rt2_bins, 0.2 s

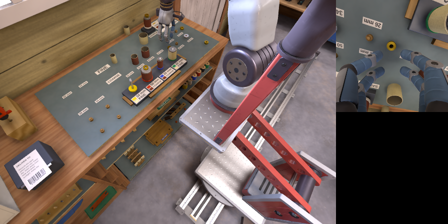R 741 -118 903, -1 0 -100, -30 95 0, 31, tips 18 -24 147, 18 23 147, -18 23 146, -18 -23 147. Base. Camera 228 465 1444, 32 -38 -87, -75 -66 1

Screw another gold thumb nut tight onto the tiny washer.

0 128 128 125 129 127 132 192 128 128 128 128 128 128 128 128 128 128 128 128 128 128 128
